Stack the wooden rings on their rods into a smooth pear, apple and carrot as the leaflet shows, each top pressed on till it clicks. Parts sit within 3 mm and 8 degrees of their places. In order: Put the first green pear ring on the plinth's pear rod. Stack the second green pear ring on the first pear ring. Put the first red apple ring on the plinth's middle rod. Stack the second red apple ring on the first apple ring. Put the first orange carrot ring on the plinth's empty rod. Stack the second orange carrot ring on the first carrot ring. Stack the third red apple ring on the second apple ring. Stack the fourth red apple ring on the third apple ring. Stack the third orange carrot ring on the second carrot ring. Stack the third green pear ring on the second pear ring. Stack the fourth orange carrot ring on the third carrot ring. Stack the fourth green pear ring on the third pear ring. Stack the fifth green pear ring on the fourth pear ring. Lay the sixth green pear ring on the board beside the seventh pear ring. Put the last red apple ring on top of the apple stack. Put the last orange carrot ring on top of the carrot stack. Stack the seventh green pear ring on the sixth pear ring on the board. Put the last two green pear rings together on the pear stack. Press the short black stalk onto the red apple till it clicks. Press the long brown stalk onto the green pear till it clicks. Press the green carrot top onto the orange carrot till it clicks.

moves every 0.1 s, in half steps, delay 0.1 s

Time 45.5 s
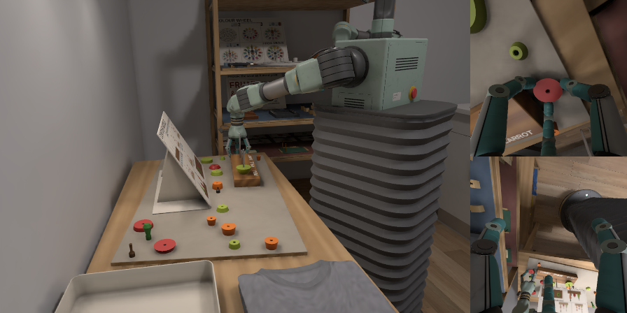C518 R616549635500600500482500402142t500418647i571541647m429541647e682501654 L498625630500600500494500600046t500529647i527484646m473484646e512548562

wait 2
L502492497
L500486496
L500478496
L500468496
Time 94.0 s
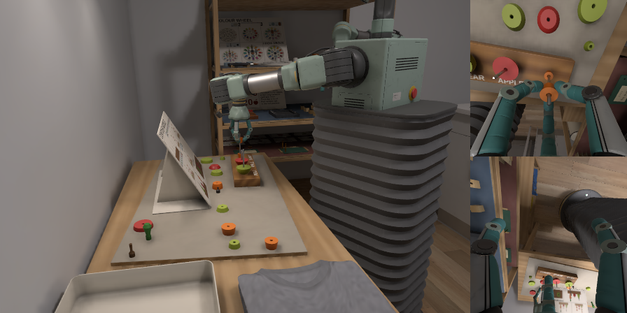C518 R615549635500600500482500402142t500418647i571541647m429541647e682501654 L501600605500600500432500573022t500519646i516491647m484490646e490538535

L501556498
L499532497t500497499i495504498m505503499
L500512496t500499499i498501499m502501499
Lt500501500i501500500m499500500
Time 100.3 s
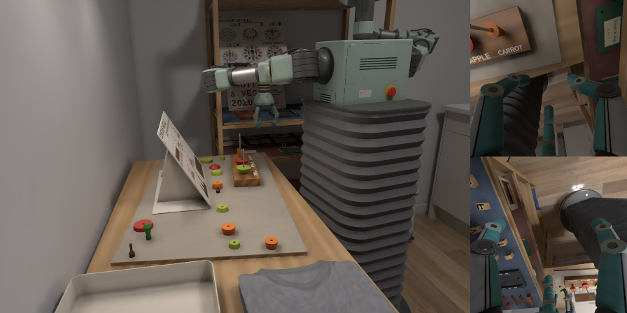C518 R645549649500600500448500415142t500418647i571541647m429541647e713501644 L530588630500600500465500594068t500542647i536479647m463479647e477532583

hold
L476498493
L450496486500502500500
L412496479
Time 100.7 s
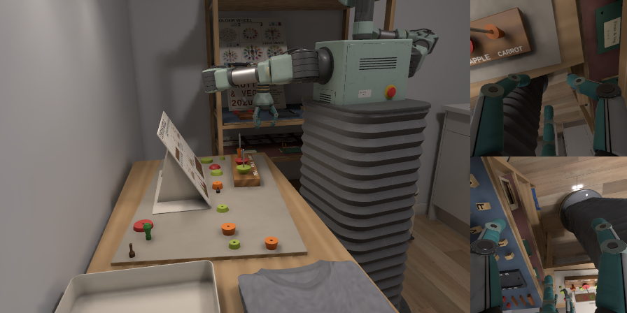C518 R644549650500600500448500415142t500418647i571541647m429541647e713501644 L528588630500600500465500594068t500542647i536479647m463479647e477532583

L387498474501504498500
L372498472501504498500
L365498472500504500500
L365498472500504500500
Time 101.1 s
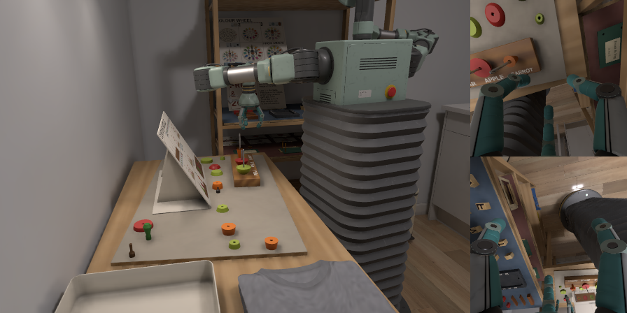C518 R644549649500600500448500415142t500418647i571541647m429541647e713501644 L510588626500600500467500594068t500542647i536479647m463479647e471530570

L365500472500504500500
L366502470500506500500
L364504469
L364506469501504503500
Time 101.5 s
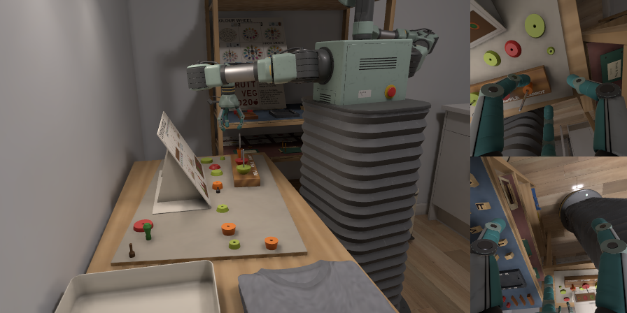C518 R644549649500600500448500415142t500418647i571541647m429541647e713501644 L487589622501600500470500595068t500542647i536479647m463479647e466527556

L366508470501504503500
L368512471501504503500
L368518471500506500500
L368526471
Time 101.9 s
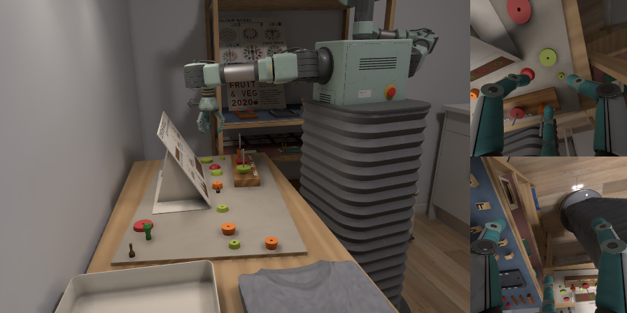C518 R644549649500600500448500415142t500418647i571541647m429541647e713501644 L465591618500600500472500596068t500542647i536479647m463479647e465526548

L370532471500504500500
L377542472501504503500
L382554475501506503500
L395572476
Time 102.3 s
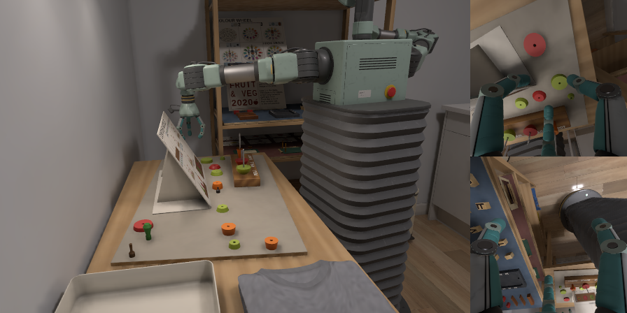C518 R644549649500600500448500415142t500418647i571541647m429541647e713501644 L443597613501600500475501597068t500542647i536479647m463479647e465527547

L409586480501504503500
L437586485501504503500
L462576489
L485550493
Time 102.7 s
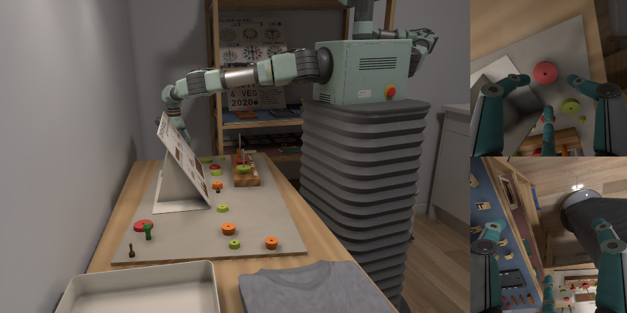C518 R644549649500600500448500415142t500418647i571541647m429541647e713501644 L428611611501600500477501597068t500542647i536479647m463479647e467533553

hold
L501506498
hold
hold
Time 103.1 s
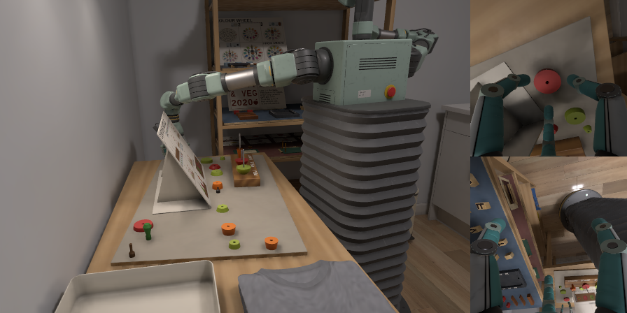C518 R644549649500600500448500415142t500418647i571541647m429541647e713501644 L427616610500600500478500597068t500542647i536479647m463479647e468537555

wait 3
L504494500
hold
L505494499
hold
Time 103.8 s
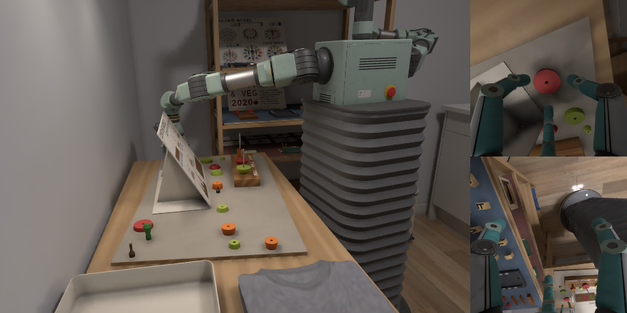C518 R644549649500600500448500415142t500418647i571541647m429541647e713501644 L427616610500600500477500597068t500542647i536479647m463479647e468537556

hold
hold
L506508494
L509520489
L509530489
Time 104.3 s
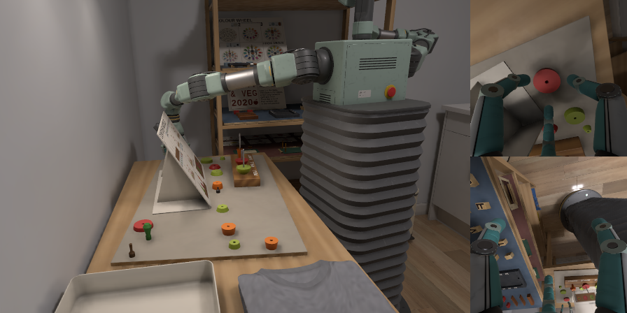C518 R644549649500600500448500415142t500418647i571541647m429541647e713501644 L427616610500600500477500597068t500542647i536479647m463479647e468537555

L507534492
L505536496
L503536499
L503528499
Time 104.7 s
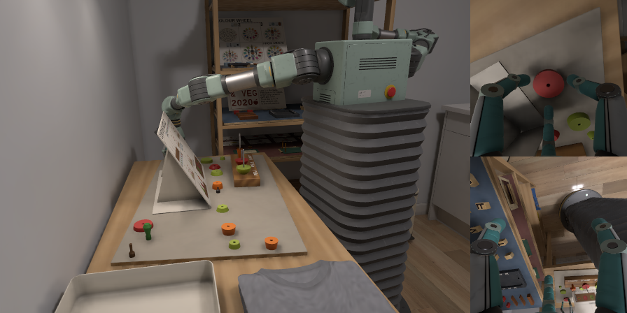C518 R644549649500600500448500415142t500418647i571541647m429541647e713501644 L428622609500600500477500597068t500542647i536479647m463479647e468540555

L503518499
hold
hold
hold
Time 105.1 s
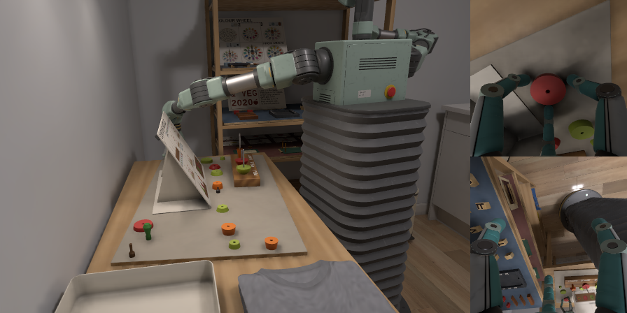C518 R644549649500600500448500415142t500418647i571541647m429541647e713501644 L428626609500600500477500597068t500542647i536479647m463479647e469542557

Lt500496500i496503500m504502500
Lt500495500
Lt500495500m504502500
Lt500495500i495503500m504502500
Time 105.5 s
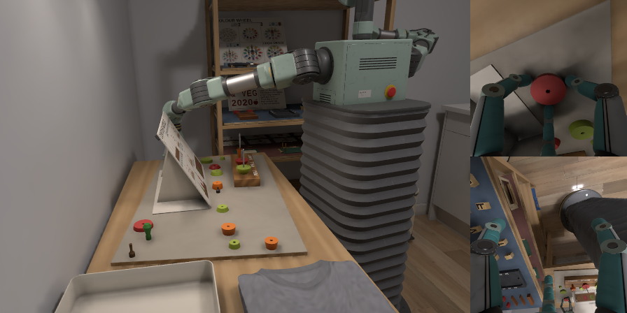C518 R644549649500600500448500415142t500418647i571541647m429541647e713501644 L428626609500600500477500597062t500538647i534480647m466480647e469542557

Lt500495500m504502500
Lt500495500i495503500m504502500
Lt500499500i499500500m504503500
Lt500497499i495503499m504502499
Lt500494498i491505497m508505497
Lt500490497i487508496m512507496
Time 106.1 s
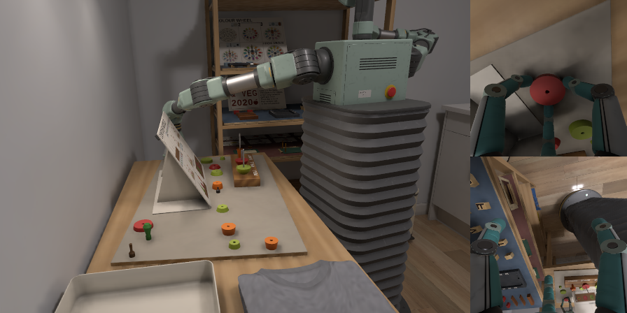C518 R644549649500600500448500415142t500418647i571541647m429541647e713501644 L428626609500600500477500597055t500534647i532482647m469482647e469542557

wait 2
L504494498
L504492498
L501486498
L501478498
L501466498
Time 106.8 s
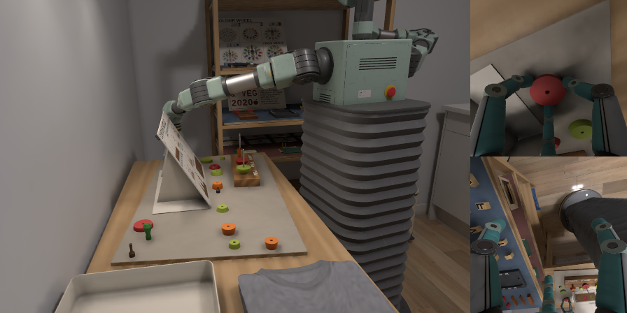C518 R644549649500600500448500415142t500418647i571541647m429541647e713501644 L428626609500600500477500597054t500533646i531482646m469482646e469542556

L504456498
L504442498
L504428498
L512408500
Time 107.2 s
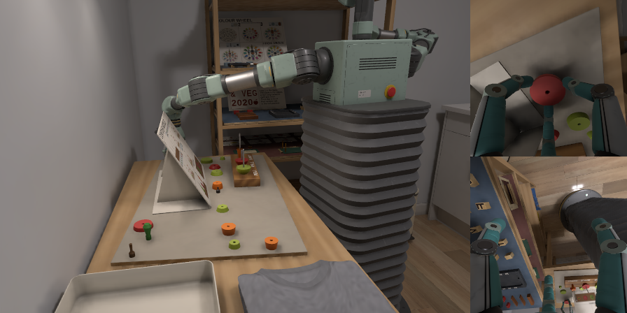C518 R644549649500600500448500415142t500418647i571541647m429541647e713501644 L428620609500600500477500597054t500533646i531482646m469482646e468538554

L523390505
L543384510
L564388513
L585400519
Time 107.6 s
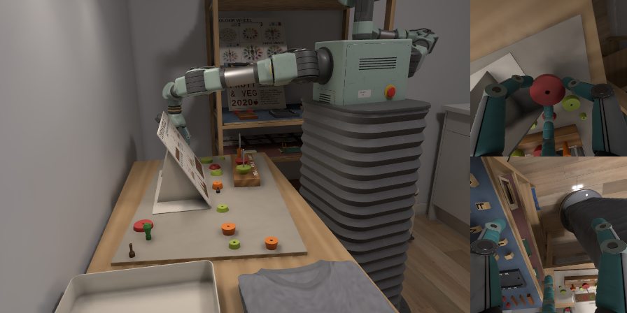C518 R644549649500600500448500415142t500418647i571541647m429541647e713501644 L431604610500600500478500597054t500533646i531482646m469482646e466530549

L600414523
L610430527
L618444529
L622454530
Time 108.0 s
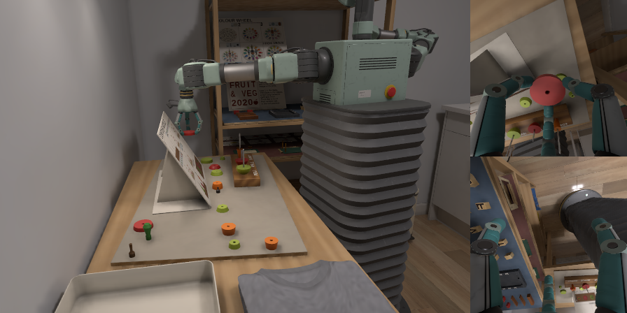C518 R644549649500600500448500415142t500418647i571541647m429541647e713501644 L446589614499600500478500597054t500533646i531482646m469482646e465525545

L626464532
L628470531
L628476531499502497500
L628480531
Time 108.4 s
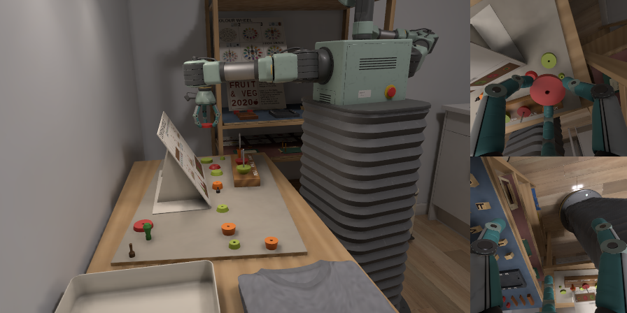C518 R644549649500600500448500415142t500418647i571541647m429541647e713501644 L466583619499600500478500597054t500533646i531482646m469482646e465523548

L628484531
L630488532
L630492532
L630494532
